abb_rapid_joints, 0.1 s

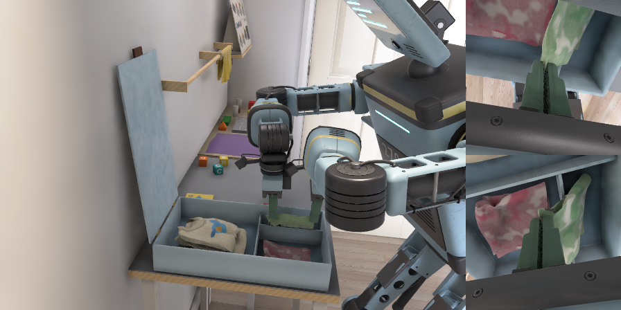R joints 106 15 -88 100 -93 91 99, 429 -11 110, -8 -1 -100, -26 -96 2, 2. L joints 110 18 -95 126 -101 85 -87, 327 16 111, 6 -4 -100, -26 -96 3, 3. Torso joints 429. Base. Camera 663 890 648, -13 -92 -38, -99 12 4
T_ROB_R: MoveAbsJ [106.1,15.5,-88.4,99.6,-93.4,91.5,99.3], vmax, fine, tool0;
T_ROB_R: g_MoveTo 1.9;
T_ROB_L: MoveAbsJ [110.5,17.9,-95.3,125.6,-100.5,85.5,-87.0], vmax, fine, tool0;
T_ROB_L: g_MoveTo 3.1;
Set_torso [429.3];
Set_base [0.0,0.0,0.0];

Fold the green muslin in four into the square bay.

T_ROB_R: MoveAbsJ [105.8,12.4,-88.9,96.1,-93.9,91.4,98.9], vmax, fine, tool0;
T_ROB_R: g_MoveTo 0.0;
T_ROB_L: MoveAbsJ [110.0,21.1,-96.0,126.7,-101.5,84.6,-88.9], vmax, fine, tool0;
T_ROB_L: g_MoveTo 4.6;
Set_base [-0.1,-0.2,0.0];
